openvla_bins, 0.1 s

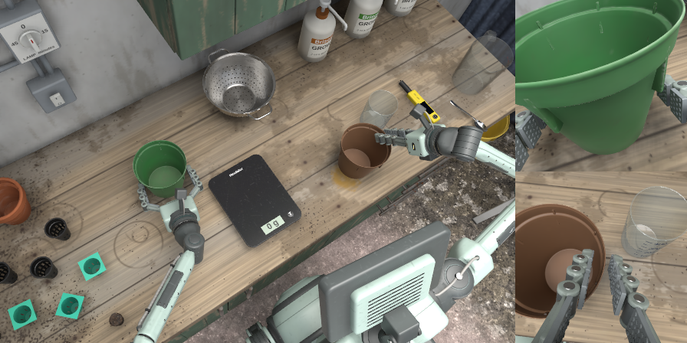R 334 -93 1149, -44 -14 89, 85 -39 36, 20. L -243 13 1156, -40 -66 63, 91 -35 21, 116. Camera 1116, 6 -40 -92

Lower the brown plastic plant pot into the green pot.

128 128 128 128 128 128 1 128 128 128 128 128 128 226
